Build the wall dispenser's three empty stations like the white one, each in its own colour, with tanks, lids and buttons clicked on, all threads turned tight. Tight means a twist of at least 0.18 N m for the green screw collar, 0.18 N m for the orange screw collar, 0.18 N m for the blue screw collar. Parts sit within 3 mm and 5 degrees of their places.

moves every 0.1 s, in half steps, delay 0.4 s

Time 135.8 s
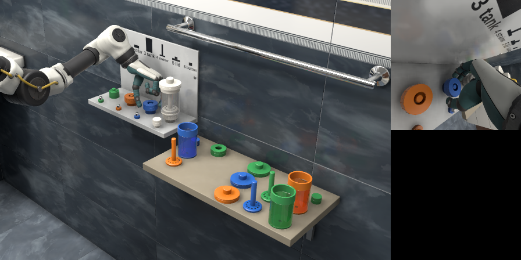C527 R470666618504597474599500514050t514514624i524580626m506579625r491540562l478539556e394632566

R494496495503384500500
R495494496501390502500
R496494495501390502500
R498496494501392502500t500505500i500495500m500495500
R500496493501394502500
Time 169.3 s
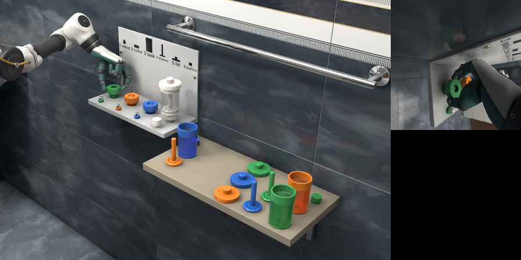C527 R438665647505593465599500514042t513517624i523573626m507575626r490543556l478542551e370623592

R495494494514404509500r500500504l500500502
R495494494513398510500r500501503
R498494494511402511500r500500502
R498496494508404514500l501500502
R499496496507406515500
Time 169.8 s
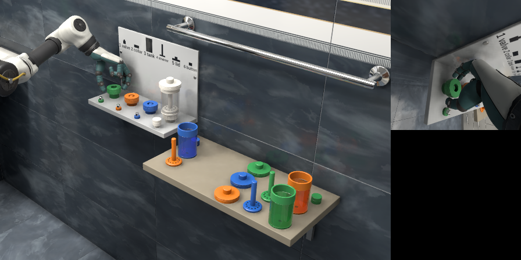C527 R438665646513596474589500545052t515513624i524580626m507580626r490540562l478540556e367634582

R499496496505404516500r500500501
R500494497501400517500l500500501
R503494498499400518500t500505500i500495500m500494500
R503494498496410518500
R502494499495424514500t500505500i500495500m500494500
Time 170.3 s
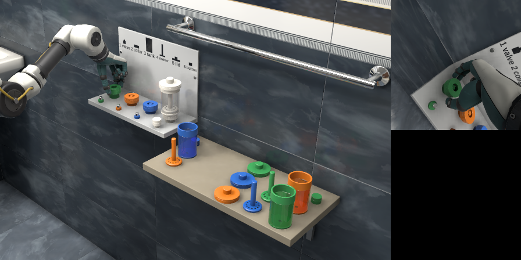C527 R438665646516599495526500597052t515513624i524580626m507580626r490540566l479539558e379641565

R500494500495434509500t500504500i500495500m500496500
R497494500496454508500t500504500
R496494498m500497499r500500499
R498494497498522501500t501510498i500496499m500496498r500500497l500500498
R498494497500558500500t501515497i499494498m500494497l501500497
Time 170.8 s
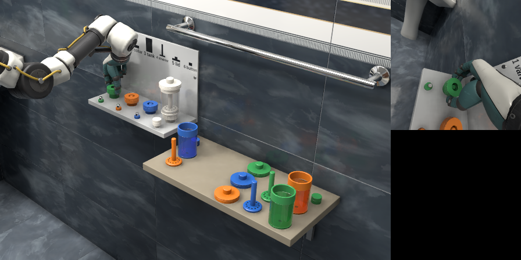C527 R438666646503600502450500587043t515517624i524576626m507575626r490540566l479539559e397627569

R496496495500580500500r500500497
R496496498502596499500t502515497i499491498m499492498r500500497l501501497
R494496499499608498500t504514498m499491498r500500497
R496494501500618500500r500500497l500501498
R496494501500624500500i499491499m500491498r500500497l500500498
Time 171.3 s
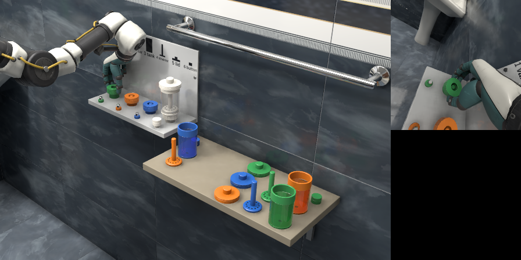C527 R438665646500600500447500585039t514519624i524574625m507573625r490540564l478539558e398624571

R496496501502624499500
R496496501500626497500r500501497l500501498
R496496501499624498500
R494496502499622498500t503513498i499493499m500494499
R494496502499622498500t501505499i500497499m500497499r500499500l500499500
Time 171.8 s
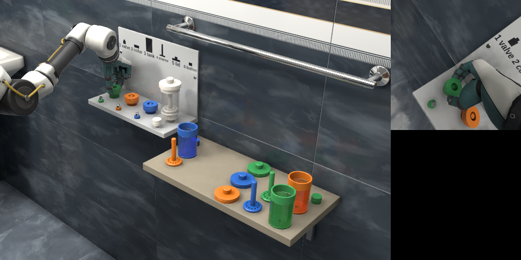C527 R438665645499600500535501594038t514520624i524574625m506572625r490540560l479540554e384639563

R495496504499622498500t500499500i500501500m500501500r500499501l500499501
R495494504499588498500t500497500i500503500m500503500
R496494501499542498500t501495500i500505500m500504500r500500501
Rt501494500i500506500m500506500r500500503l500500502
Rt501496500i500504500m500505500r500500504l500500503
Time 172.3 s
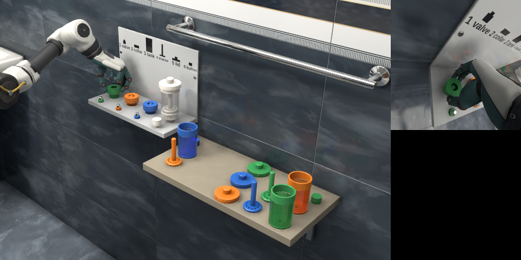C527 R438666645499600501599501516039t514519624i523574626m506573625r490541557l478541552e369637577

Rt501499500m500503500r500499503l500500503
R497496500500482500500r500500502l500500503
R498496501500440500500r500500502
R499498498500400500500r500500502
R498496497500380500500r500500502l501500502
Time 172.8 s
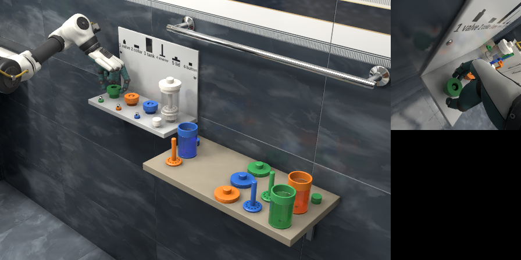C527 R438665646500600500597500477050t514514624i524579625m506579625r490540560l478540554e369631585

R498494497502376499500r500500503l501499502
R497494500502378499500
R498496501502376499500
R498496501500376500500
R497496500501376502500
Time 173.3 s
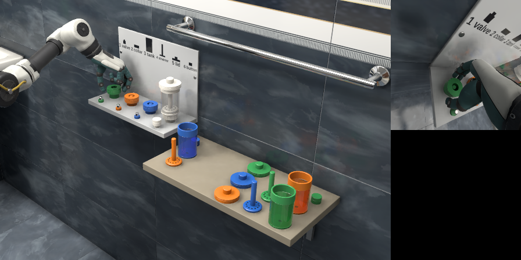C527 R438666646499600500597501523052t515514624i524580626m506580626r490540564l478540557e370639575

R497494500501380502500
R499494498501386502500t500505500i500495500m500495500
R499492498501398502500
R497494500502410503500t500505500i500495500m500495500
R497494500501424502500t500504500i500495500m500495500
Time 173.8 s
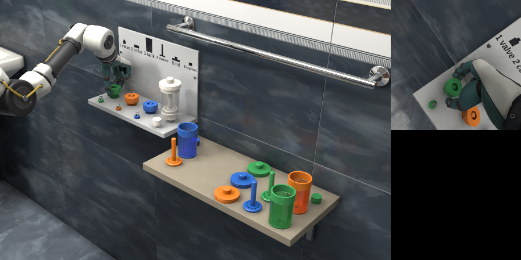C527 R438666645501600499518501598052t515514624i524580626m506580626r491540566l479539559e387638563

R497494500501454502500t500501500i500499500m500499500
R497494500500492500500t500506499i500497499m500497499r500501499l500500499
R496496498500536500500t500512498i499495499m500496498r500500497l500500497
R498496497500568500500t500515497i499494499m500494498l501500497
R496496498500588500500t501515497i499493499m500493498r500500497
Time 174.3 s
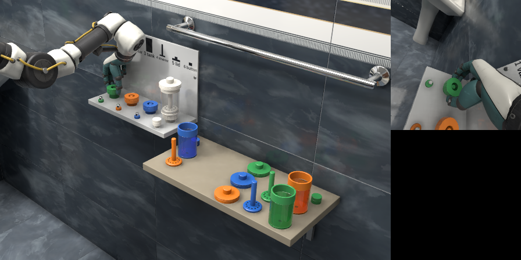C527 R438666646500600500439500579042t515518624i524575626m506575626r491540566l479539559e399621573

R496496498500602500500i499492499r500500497l501501498
R496496501500612497500l500500498
R496496501500618497500r499500497l500500498
R496496501500622500500r499500497l500500498
R496496501500622500500
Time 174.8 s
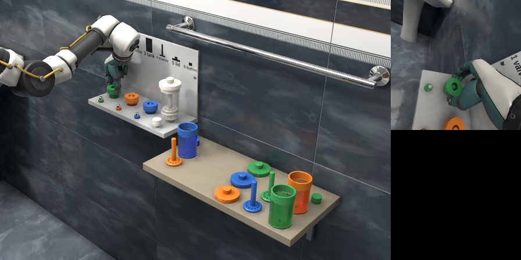C527 R438666645499600500466500594039t514520624i524574625m506574625r491540563l479539557e396629566

R496496501499624498500t503514498r500501497l500501498
R496496501499624498500
R496496501499624498500t502509499i499495499m500495499r500500499
R497496502497624500500t500502500i500499500m500499500r500499501l500500501
R497494502497610500500t500498500i500502500m500502500
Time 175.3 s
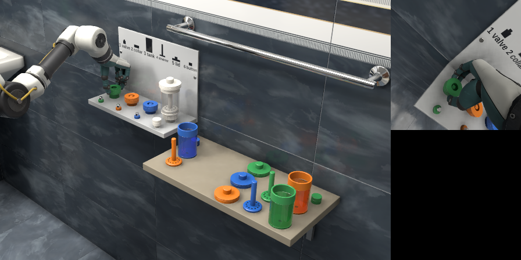C527 R438666645499600501561500579039t514520624i524573625m506574625r490540559l479540553e378641565

R496494501497570500500t500497500i500504500m500504500l500499501
R496496498497514500500t501495500i500505500m500505500
R498498497498448501500t500496500
R498498497500402500500i500503500r500500502l501500501
R498496497502382499500t501499500r500500503l501499502
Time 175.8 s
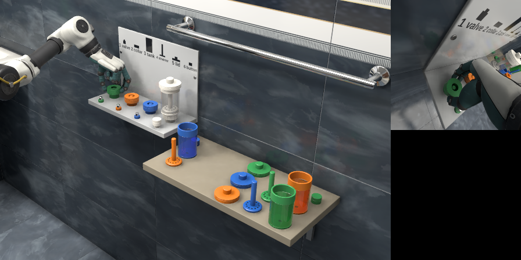C527 R438666646500600501599500489041t513518624i524574626m506575625r490540558l478540553e369633583

R499494498502378499500i500501500l501499503
R497496500500376500500r500500502
R498496501500376500500r500500502l500500502
R497496500502376499500r500500502l500500502
R497494500503378500500r500500502
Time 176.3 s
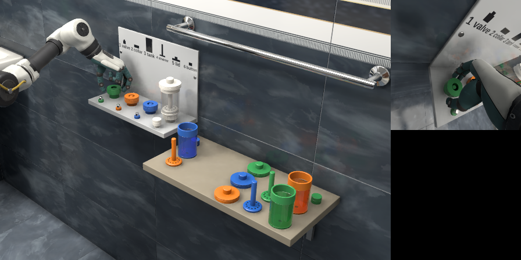C527 R438666645500600500595500531051t514514624i524580626m506579625r490539560l479539554e369639575

R497494500501380502500r500500502l500500502
R500494500501382502500t500505500i500495500m500495500r500501502l500500502
R499494498501396502500
R497494500501408502500t500505500i500495500m500495500
R497494500501424502500t500504500i500496500m500496500
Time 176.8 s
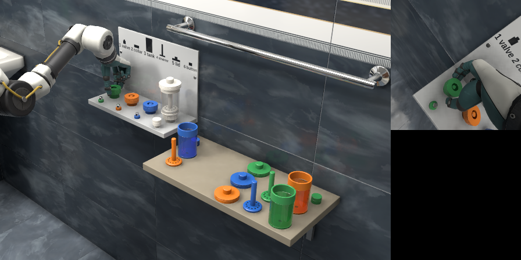C527 R438666645501600499521500598051t515514624i524580626m506580625r490539564l479539558e386638562

R497494500501452502500i500498500m500499500
R496494498500480500500t500509498i499496499m500497499r500501498l500501498
Rt501515497i499494498m500495498r500500497l501500497
Rl501501497
Rt501515498i500492499m500493499r500500497l501501497
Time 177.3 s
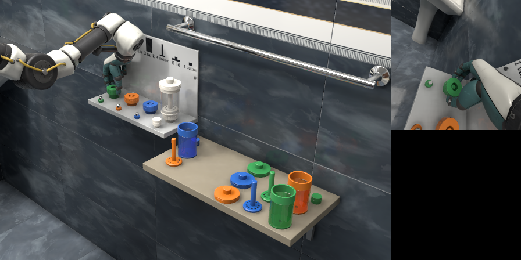C527 R438666646500600500440500580042t515518625i524575626m506574625r490540566l479539559e399622573

R496494498500520500500r500500497
R496494498500552500500l500500498
R496496498500576500500t501510498i499495499m500496498r500500497l500500498
R496496498500592500500l500500498
R494496499500606500500t502511498m500495498r500501497l500501498
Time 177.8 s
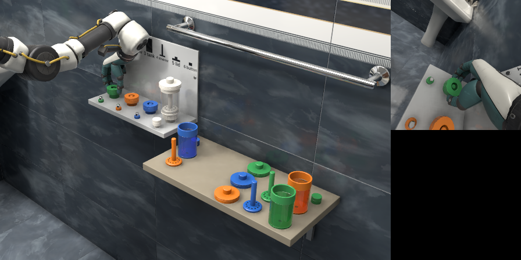C527 R438666646500600500433500575039t515520624i524574625m506573625r490540563l479540556e399619575

R496496501500616500500t503513498i499493499m500494499l500501498
R496496501502620499500t503514498m500493499
R496496501500624497500t504514497r499501499l500501499
R496496501499626498500r499501499l500501499
R496496501499624498500
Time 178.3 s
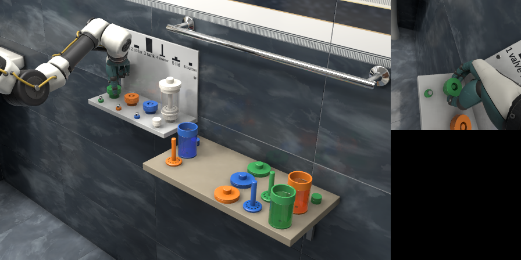C527 R438666645500600500481500598039t514519624i524574625m506573625r491540559l479540553e392634563

R497496502499624498500r500501499
R495496504499624498500t501506499i500496499m500497499
R495496504499622498500t499500500i500501500m500501500r500500501
R497494502499596498500t500498500i500503500m500503500r500499501
R497494502499548498500t501496500i500505500m500504500
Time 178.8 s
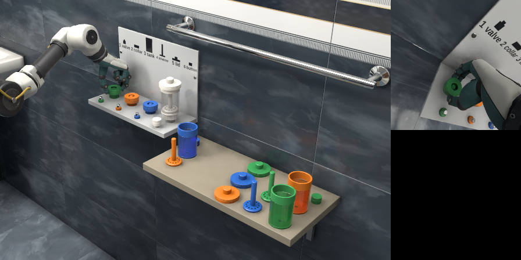C527 R438666645499600500581500558039t515520624i524574625m506573625r490542557l478542551e373641569

R497496500497486500500t502495500i500506500m500505500r500500502l500499501
R498496497498428501500i500504500m500505500r500499504l501498505
R498496494500392500500i500501500m500503500r500499503l500499504
R499496496500378500500m500501500r500499506l501498506
R499496498500376500500m500499500
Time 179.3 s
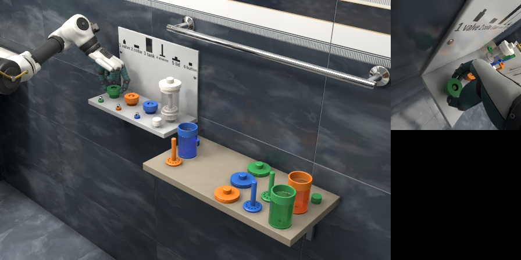C527 R438666646500600501598500478044t514517624i524576625m506576625r490541557l478542551e369631585

R498496501502374499500r500500504
R498496501502376499500r500500502l500500502
R497496500502376499500
R497494500501378502500r500500501
R499494498501378502500
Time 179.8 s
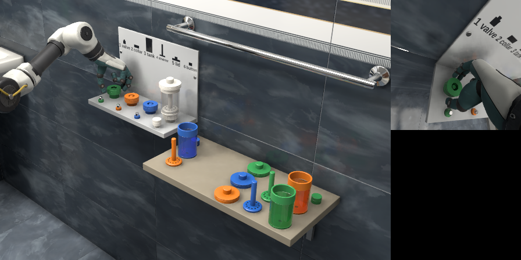C527 R438666645499600499582501557052t515513624i524580625m506581625r490540564l479539558e372640570

R499494498501388502500t500505500i500495500m500495500
R499494498501402502500
R497494500501414502500t500505500i500495500m500495500
R497494500501434502500t500504500i500496500m500496500
R496494501501464502500t500504500i500499500
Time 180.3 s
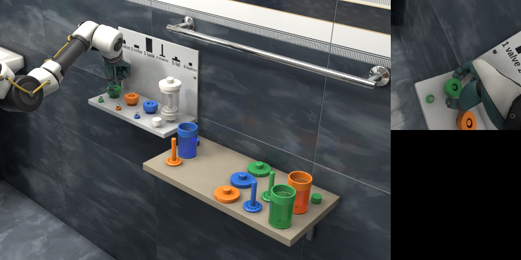C527 R438666645501600499502501600051t515513624i524580625m506580625r490540566l479539559e391634563

R496494498500506500500t500503500i500498500
R498496497500548500500t500509499i499496499m500497499r500500498l500500498
R498496497500574500500t501514498i499493499m500495498r500500497l501500497
R496496498500590500500m500494498
R494496499499604498500t503515497i499491499m500492498r500500497l501501497
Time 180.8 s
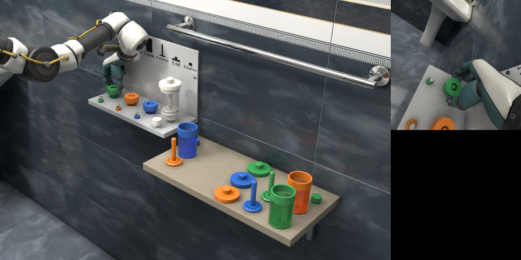C527 R438666646500600500434499575041t515518624i524575626m506573626r490540566l479539559e399619575

R494496499500616500500r500500497
R494496499500622500500l500500498
R496496501502624499500r500500497l500500498
R496496501499624498500
R496496501499624498500r500501497l500501498
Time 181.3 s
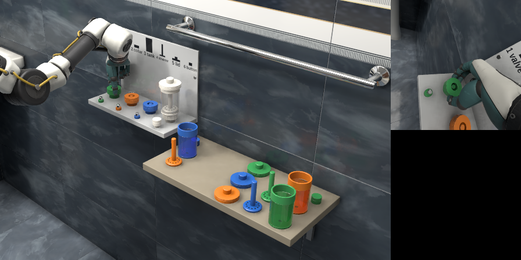C527 R438666645500600500489500599038t514520624i524574625m506573625r490540563l479539556e392633563

R494496502499626498500
R495496504499624498500t502507499i500496499m500496499r500500499
R495496504497622500500t499500500i500499500m500499500r500499501l500499501
R497496502497598500500t500498500i500502500m500502500
R496494501498554497500t501496500i500505500m500504500
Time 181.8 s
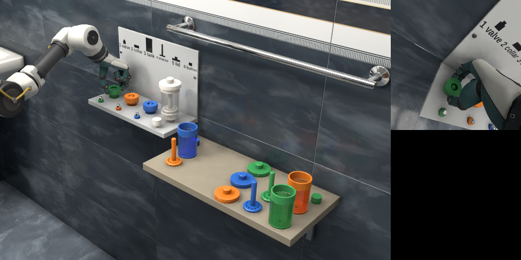C527 R438666645499600501580500560038t514520624i524574626m506573625r490540559l479540553e373641569

R496496501499518498500t502494500i500507500m500507500r500500502l500500502
R496496498t502495500i500505500m500506500
Rt501498500i500502500m500504500r500501504
R499496498498492501500m500501500r500500504l500500502
R499496498498454501500m500499500r500500504
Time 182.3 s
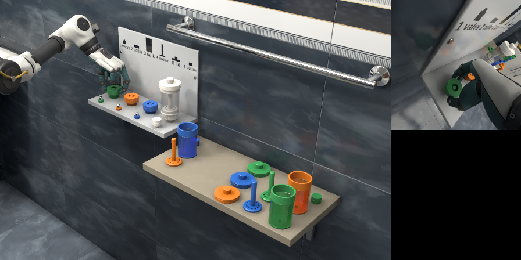C527 R438666646500600500598500478043t513517624i524576626m506575626r491540559l478539553e369631585

R499496498500410500500
R498498497500384500500r499500502l500500502
R498496497502378499500
R499496498502376499500
R497496500502376499500l501500501
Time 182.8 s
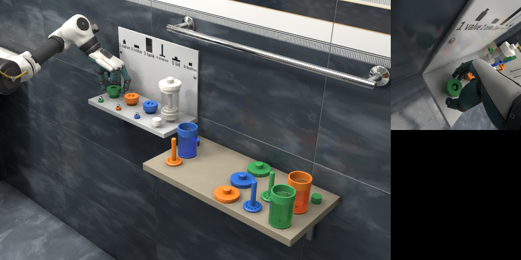C527 R438666646500600500599500488052t515513624i524580626m506581626r491540564l478540556e369633583

R498494501500376500500l501500501
R497494500501376502500
R497494500501380502500
R497494500501386502500t500504500i500496500m500496500
R497494500501396502500t500505500i500495500m500495500
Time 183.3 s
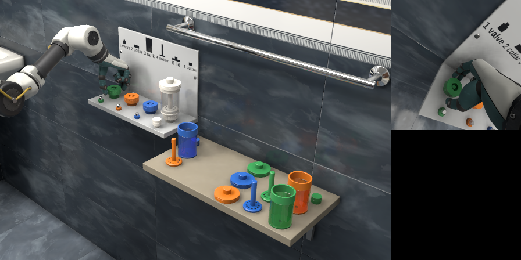C527 R438666645500600499570500571051t515513624i524580626m506580626r490540566l478540558e377641566

R497494500502408503500i500495500m500495500
R497494500501418502500t500504500i500495500m500495500
R497494500501444502500t500504500
Rt500503499m500498499
R498496497500520500500t500509499i499496499m500497499r500501498l500500499
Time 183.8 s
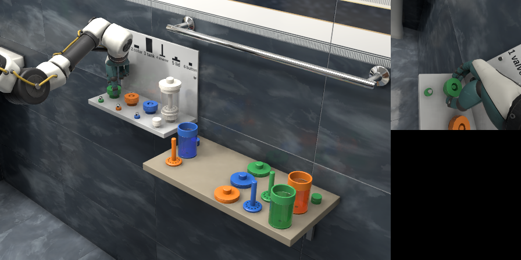C527 R438666645501600499476501597048t515515624i524578626m506578626r490540566l479540559e395630566

R498496497500556500500t501514498i499494499m500494498r500500497l500500497
R496496498500580500500
R496496498500594500500t502515497i499491498m500492498r500500497
R496496501500604500500r500500497l501501498
R496496501500612500500l501501498
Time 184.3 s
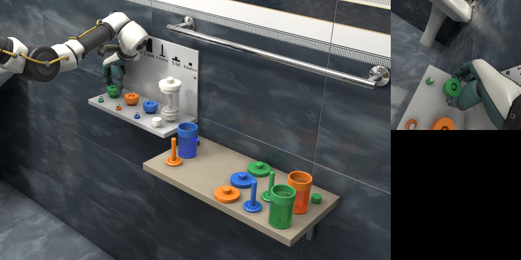C527 R438666646500600500435499576041t515518624i524574626m506574625r490540566l479540559e399620574

R496496501499620498500r500500497l501501498
R496496501499624498500l500500498
R496496501499624498500r500501497l500500498
R496496501499626498500
R496496501499626498500t503513498i499493499m500493498l500500498
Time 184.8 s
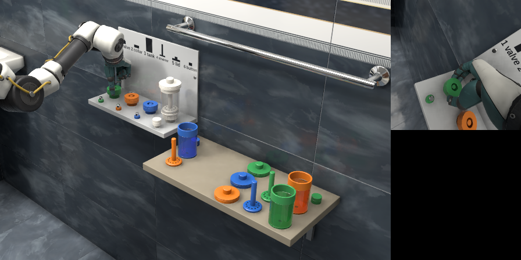C527 R438666645499600500503500600038t514520624i524573625m506573625r490540561l479540555e388637562

R496496501499624498500t501506499i500497499m500497499l500501500
R496496501499622498500t500499500i500501500m500501500r500499501l500500501
R496494501498590497500t500497500i500503500m500503500
Rt500495500i500504500m500504500
R497496500497480500500t501495500i500506500m500505500r500500502l501499502
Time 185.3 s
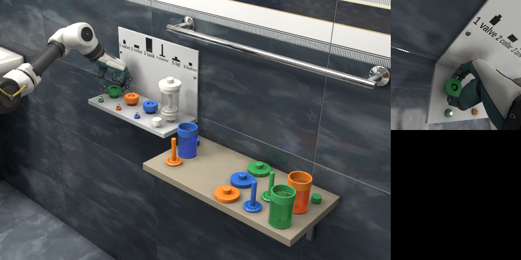C527 R438666645499600501593501537038t514519624i524573625m506573625r490541558l478541552e370639573

R496496498498424501500t501497500i500504500r500500504l501498503
R498496497498390501500l501498503
R498496497500376500500m501501500l501499503
R499496498502376499500r500500502l500500502
R499496498502376499500r500500502l500500502
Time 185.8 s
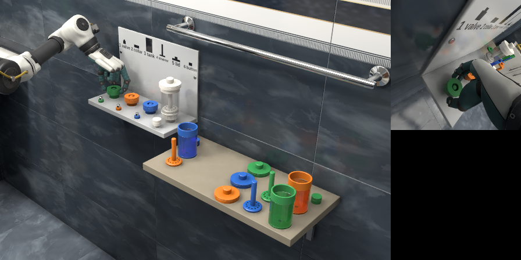C527 R438666646501600500598499480046t514516624i524577625m506577625r490540559l478541553e368632584

R498496501501376502500r500500502
R498496501501376502500r500500502l500500502
R497494500501380502500
R499494498501384502500
R499494498501394502500t500505500i499495500m500495500
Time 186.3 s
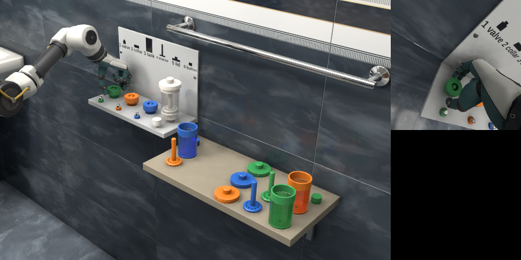C527 R438666645501600500567500574051t515514624i524580625m507580625r490540564l479539558e376641567

R497494500501406502500
R497494500501416502500i500495500m500495500
R497494500501432502500t500504500i500496500m500496500
R497494500501464502500t500501500i500499500m500499500
R496494498500488500500t501507499i500497499m500497499r500501499l500501499
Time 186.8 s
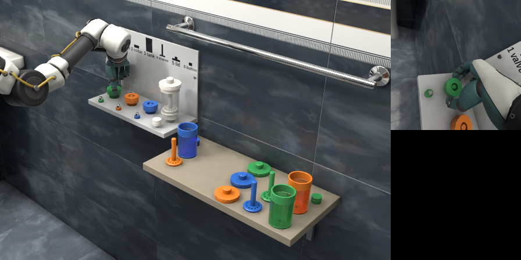C527 R438666645501600500473501596050t515514624i524579625m507579625r490540566l479539559e394631565

Rt501512498i499495499m500495498r500500497l501500497
Rt501514498i499494499m500494498
R496496498500504500500t501514497i499493499m500493498r500500497l501501497
R496496498500530500500t501514498i500492499r500500497l501501497
R496496498500560500500
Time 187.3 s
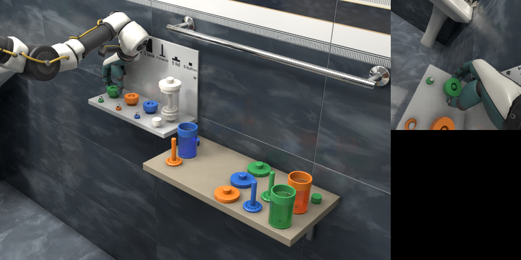C527 R438666646499600500433499575041t515518624i524574625m507574625r490540565l479539559e399619575

R496496498500580500500r500500497l500500498
R496496498500594500500
R494496499500604500500t503514498r500501497l500500498
R496496501500614500500
R496496501499620498500
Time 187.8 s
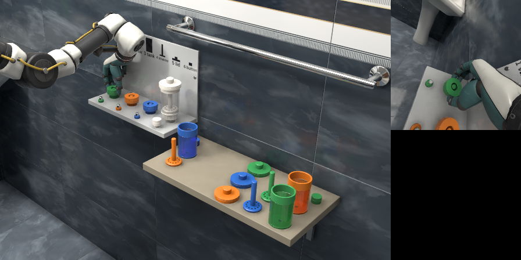C527 R438666646500600500443500582039t514519624i524573625m507573625r490540561l479540555e398625570

R496496501499624498500t504514498r499501499l500501499
R496496501499626498500
R496498501499624498500
R496496501499624498500t503512498i499494499m499494499r500501499l500501499
R497496502499624498500t501505499i499497499m500497499
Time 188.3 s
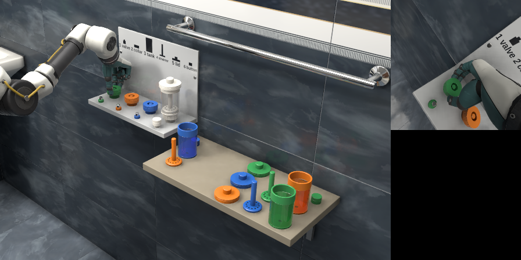C527 R438666645499600500535500594039t513519624i524573625m507573625r490541558l479540552e384639563

R495496504499620498500t500499500i500501500m500501500r500499500l500499500
R497496502498586497500t500497500i500503500m501503500r500499501l500499501
R496494501t501496500i500505500m500505500
R496496498497474500500t501494500i500506500m500506500r500500502l500500503
R498496497498418501500t501496500i500504500r500501504l501500503
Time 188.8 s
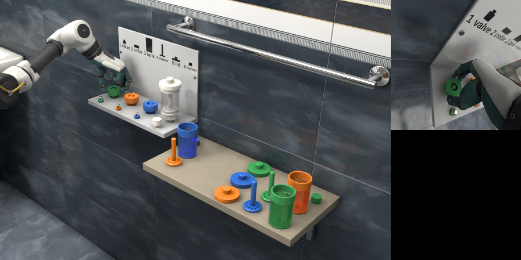C527 R438666645499600501599501516039t514519624i524573625m506573625r490542556l478541551e369637577

R499498496500386500500t501498500m500502500r500500505l501499503
R499496498502378499500t501500500l501498503
R499496498502376499500l501498503
R497496500500376500500t500501500r500500502
R497496500500376500500r500500502l500500502
